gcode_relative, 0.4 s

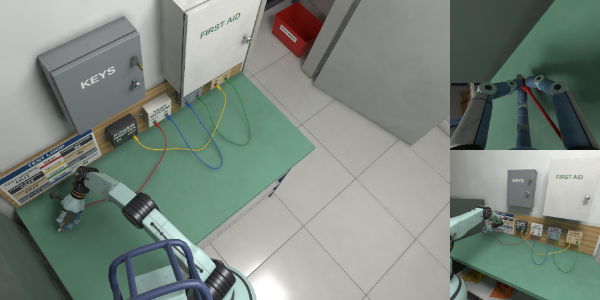R 557 340 39, -28 73 -62, 22 -58 -78, 10, tips 0 -13 144, 13 2 145, -13 2 145. Base. Camera -74 227 1677, 28 -37 -89, -61 -78 13

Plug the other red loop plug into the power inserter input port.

G91 G1 X0.2 Y0.2 Z3.3 A0.0 B0.0 C0.0 S0.0
M100 (thumb) 0.0 2.0 -0.9
M100 (index) 1.0 1.0 0.3
M100 (middle) -1.0 0.9 0.3
